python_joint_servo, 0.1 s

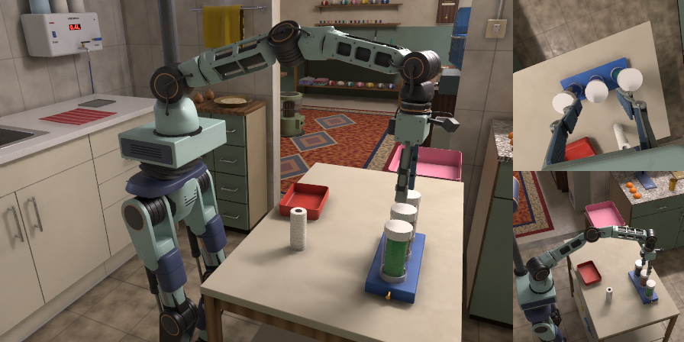R joints -17 69 -51 45 46 80 165, 710 -8 219, 1 -3 -100, -2 -100 3, 78. Torso joints 450. Base. Camera 829 -948 627, -45 81 -37, 88 48 -2
arm.servo_j([-0.302, 1.205, -0.892, 0.785, 0.799, 1.394, 2.882])
arm.gripper.move(0.078)
torso.move(0.450)
base.move(0.000, 0.000, 0.000)

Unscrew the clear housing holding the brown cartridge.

arm.servo_j([-0.269, 1.228, -0.883, 0.733, 0.820, 1.417, 2.968])
